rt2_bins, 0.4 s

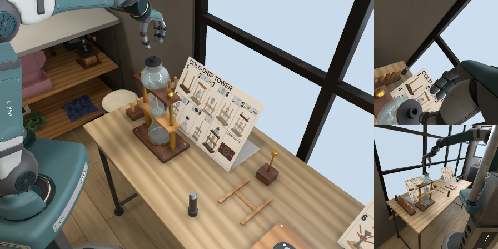R 266 527 471, 0 0 -100, 39 92 0, 36, tips 15 21 124, 21 73 126, 4 72 125. Base. Camera 529 -365 993, -12 71 -70, 99 17 0

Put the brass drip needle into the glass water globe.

0 174 130 133 128 128 110 158 128 128 128 128 128 128 128 128 128 128 128 128
